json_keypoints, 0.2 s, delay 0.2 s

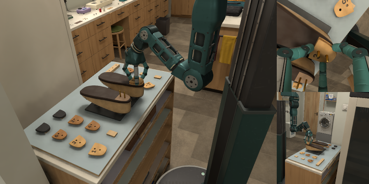R 327 -179 131, 0 0 -100, -92 40 0, 47, tips 0 -31 152, 28 16 152, -28 16 152. Base. Camera 243 709 664, 7 -82 -57, -100 -5 -5
{"arm": {"points": [326.5, -178.6, 251.1, 357.7, -192.4, 131.2, 295.9, -165.3, 131.0], "thumb": [0.0, -31.3, 151.8], "index": [28.1, 16.2, 151.6], "middle": [-28.0, 16.2, 151.6]}, "base": [0.0, 0.0, 0.000]}

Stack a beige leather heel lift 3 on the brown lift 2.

{"arm": {"points": [326.7, -178.8, 251.0, 360.9, -193.8, 131.1, 293.1, -164.0, 130.9], "thumb": [0.0, -34.2, 152.0], "index": [31.7, 18.1, 151.8], "middle": [-31.6, 18.1, 151.8]}, "base": [0.2, 0.0, 0.001]}
